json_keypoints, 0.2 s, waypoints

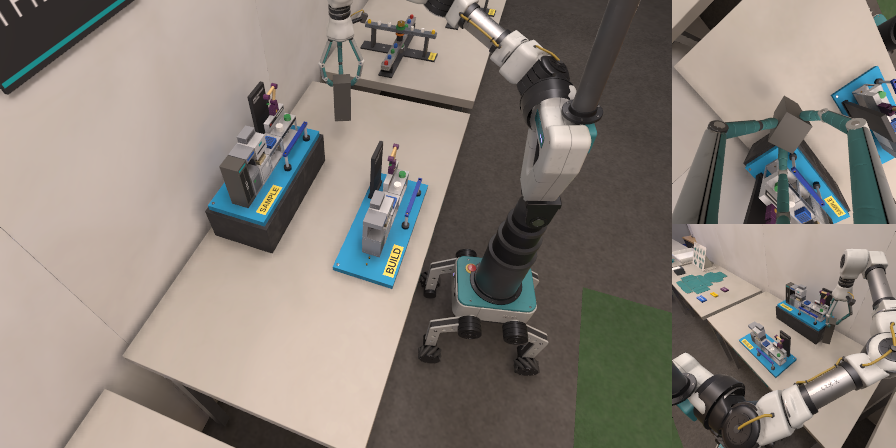R 628 -244 284, 0 -1 -100, -19 98 -1, 44, tips 0 -16 197, 31 16 199, -30 16 199. Base. Camera 454 907 1084, 11 -59 -80, -99 -14 -3
{"arm": {"points": [628.0, -243.0, 404.3, 634.0, -275.6, 284.7, 621.6, -212.9, 284.1], "thumb": [0.0, -16.4, 197.3], "index": [30.5, 16.0, 199.2], "middle": [-30.5, 15.5, 199.0]}, "base": [0.0, 0.0, 0.000]}

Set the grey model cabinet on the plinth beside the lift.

{"arm": {"points": [621.6, -179.6, 416.1, 635.6, -201.1, 296.3, 608.0, -160.4, 295.9], "thumb": [0.0, -4.5, 193.4], "index": [3.6, 4.8, 191.3], "middle": [-4.6, 5.3, 191.1]}, "base": [0.1, -0.1, 0.000]}
